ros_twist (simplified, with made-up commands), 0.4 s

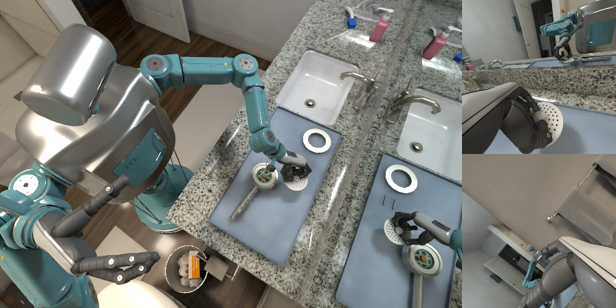R 464 -141 554, 51 86 9, 86 -51 -2, 96, tips 15 -12 123, 21 106 124, 4 106 125. L 648 245 67, 38 -31 -87, -70 -71 -5, 9, tips 18 -29 107, 18 -63 108, 7 -44 66. Base. Camera 620 -113 879, -26 36 -90, 84 54 -3

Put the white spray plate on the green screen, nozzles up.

right_twist: {linear: {x: 0.000, y: 0.000, z: 0.000}, angular: {x: 0.00, y: 0.00, z: 0.00}}
right_gripper: {position: 0.096}
right_thumb: {thumb_x: 0.000, thumb_y: 0.000, thumb_z: 0.000}
right_index: {index_x: 0.000, index_y: 0.000, index_z: 0.000}
right_middle: {middle_x: 0.000, middle_y: 0.000, middle_z: 0.000}
left_twist: {linear: {x: -0.166, y: -0.059, z: 0.003}, angular: {x: 0.00, y: 0.01, z: -0.13}}
left_gripper: {position: 0.000}
left_thumb: {thumb_x: -0.001, thumb_y: -0.004, thumb_z: -0.002}
left_index: {index_x: -0.001, index_y: 0.003, index_z: -0.001}
left_middle: {middle_x: 0.000, middle_y: -0.002, middle_z: -0.002}
cmd_vel: {linear: {x: 0.000, y: 0.000}, angular: {z: 0.000}}
